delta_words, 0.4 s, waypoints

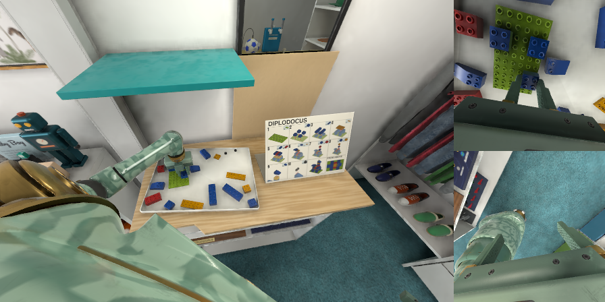R 387 651 -74, 0 100 0, 86 0 -51, 110. L -207 603 418, 0 100 1, 98 -1 22, 30. Base. Head 31 47. Camera 646, 0 73 68, 100 0 0

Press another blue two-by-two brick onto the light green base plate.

R right 0 L right 1 down 2 near 1 close 30 B500500500 E499500
